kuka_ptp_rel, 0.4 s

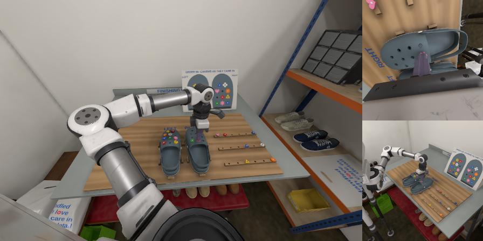R joints -69 105 86 115 67 90 22, 644 63 120, -13 -5 -99, -92 -38 14, 0. Torso joints 650. Base. Camera 251 26 569, 71 23 -66, 31 -95 0

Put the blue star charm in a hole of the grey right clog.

PTP_REL {A1 12.29, A2 2.22, A3 0.33, A4 -8.19, A5 -0.94, A6 0.16, A7 -4.71}
GRIP(31.0)
